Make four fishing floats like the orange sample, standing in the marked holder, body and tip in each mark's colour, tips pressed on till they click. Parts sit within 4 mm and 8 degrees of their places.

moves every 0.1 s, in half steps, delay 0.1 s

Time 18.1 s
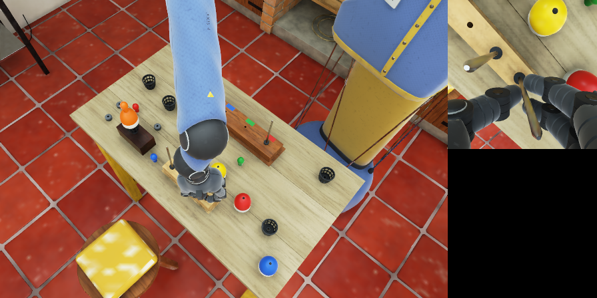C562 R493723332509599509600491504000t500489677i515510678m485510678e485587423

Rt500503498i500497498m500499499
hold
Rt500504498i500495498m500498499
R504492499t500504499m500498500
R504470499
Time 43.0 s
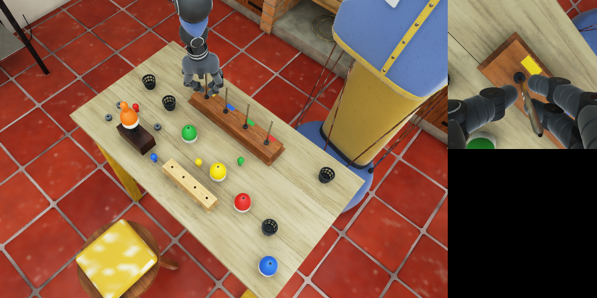C562 R491722426510599509599490504010t500483676i515516678m485514678e469586512

Rm500501500
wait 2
Rt500496502i500504501m500504501
Rt500480506i500521505m500522505
Rt500457507i500543506m500543506
Rt500439500i500554503m500554503
Rt500448494i500546496m500545496
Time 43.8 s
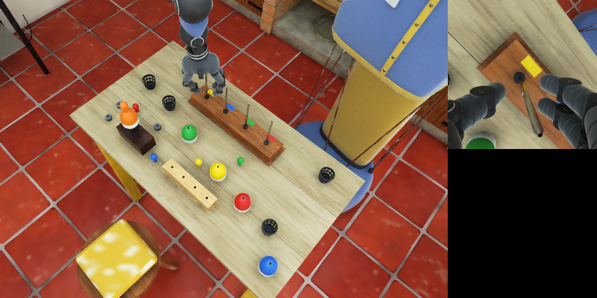C562 R491722426510599509599490504055t500461683i515538684m485538684e469586512

Rt500471494i500533493m500533493
Rt500487495i500518494m500518494
Rt500494498
hold
R502494500t500508500i500493500m500493500
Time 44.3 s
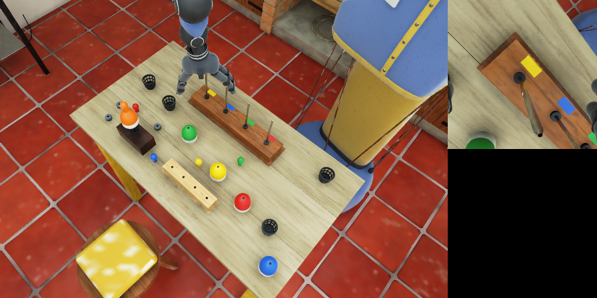C562 R491722426510599509599490504152t500408677i515589679m485589678e469586512

R502488500t500513500i500488500m500488500
R499486508t500511499i500489499m500489499
R491488522498500502500t500509499i500490499m500490499
R483494533t500507500i500489500m500489500
R478502542498500502500t500507500i500488500m500488500
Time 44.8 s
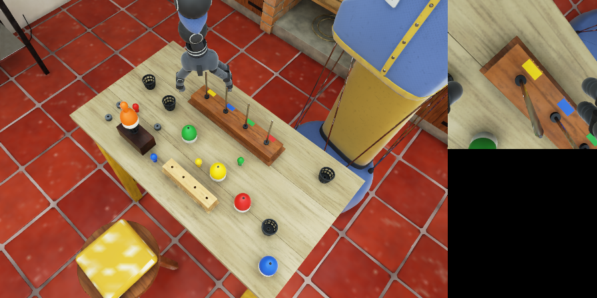C562 R490721428509599509599490504132t500421677i515576678m485575678e470586516

R476508544499500504500t500506500i500488500m500488500
R476510544497500505500t500507500i500488500m500488500e512514555
R476512544497500505500t500508500i500488500m500488500
R478514544t500508500i500488500m500488500
R478514544499500504500t500509500i500488498m500488497e512544563
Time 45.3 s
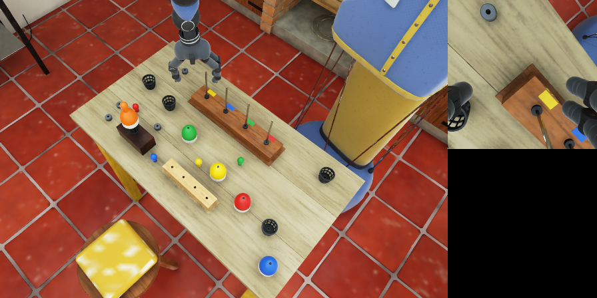C562 R482723440507600506600493504101t500433677i515557678m485557678e473589531

R478516544497500505500t500509500i500488492m500488492e515554569
R476520544497500505500t500510500i500488486m500487485
R476520542497500505500t500510500i500488485m500488486
R480520540499500504500t500510496i500489490m500489491
R481520537499500504500t500512490i500490496m500490497
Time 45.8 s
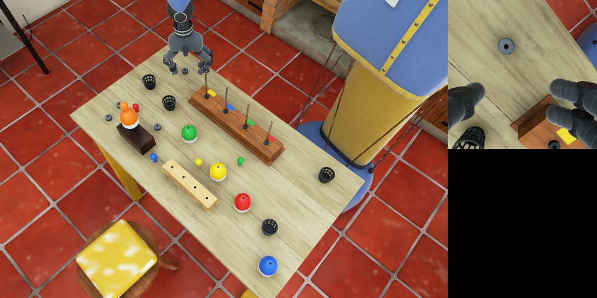C562 R475729452504600503600496504066t500447677i515536664m485535664e477599548

R485520533497500505500t500512485m500494499e519538548
R486520528t500512486i500495499m500495499e517542544
R489520524498500502500t500510492i500497500
R491518520t500507497m500498500
R494516513498500502500t500505499
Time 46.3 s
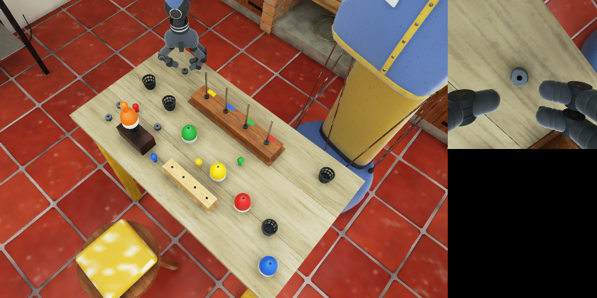C562 R470735461501600501600499504035t500467659i515525660m485525660e482607558

R497514509t500505500
R499512506500500502500
R500508502
R502502500
hold
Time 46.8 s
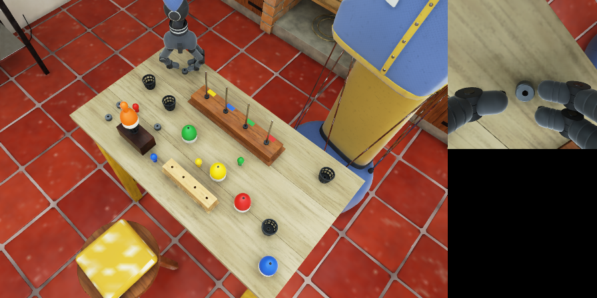C562 R469740464500600501600500504028t500474659i515524660m485524660e482609560

R504498501
hold
hold
R504506497
R504516497e498516498
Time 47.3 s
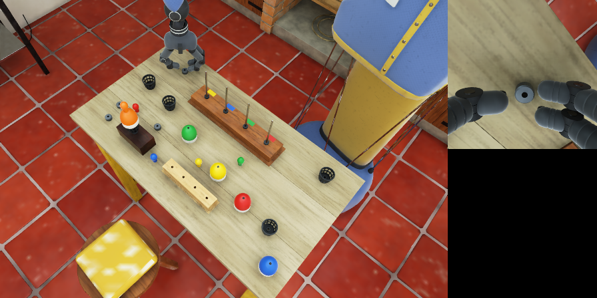C562 R469740464500600501600500504028t500474659i515524660m485524660e482610560

R504522499e501528506
R502520500
R502514500
R502506500
R504502499
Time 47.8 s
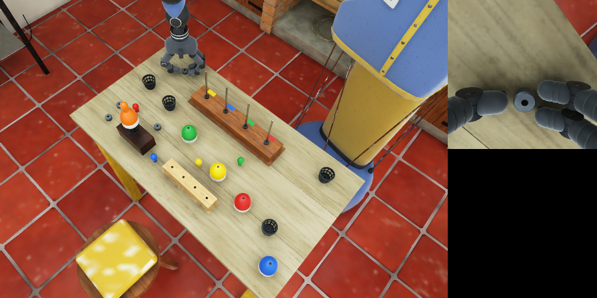C562 R469746464500600501600500504028t500474659i515524660m485524660e482614559

hold
R502498500t500503500i500496500m500496500
Rt500504500i500495500m500495500
Ri500495500m500495500
Rt500503500i500495500m500495500
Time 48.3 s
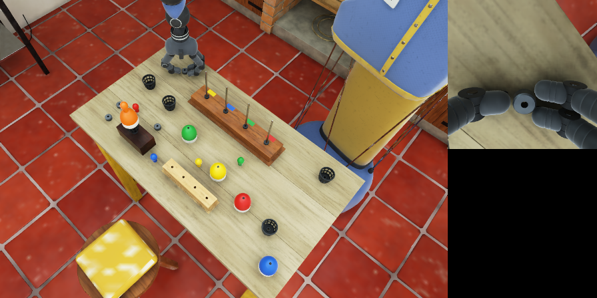C562 R469746464500600501600500504021t500477659i515520660m485520660e482614559

Rt500503500i500495500m500495500
Rt500503500i500495500m500495500
Rt500504500i500495500m500495500
Rt500500499i500500499m500500499
Rt500502498i500498499m500499499
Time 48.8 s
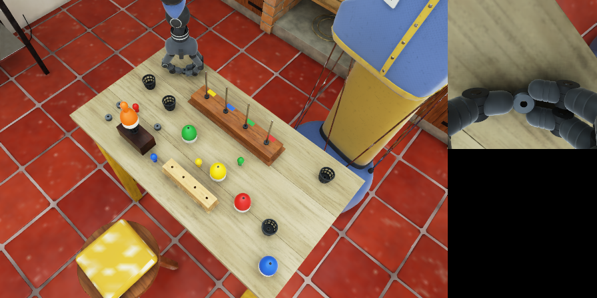C562 R469746464500600501600500504012t500480659i515515661m485515660e482614559

Rt500505497i500497498m500497498
R502494500i500496498m500496498
R504476499t500506498i500495498m500495498
R506454497
R510430486i500494498m500495498
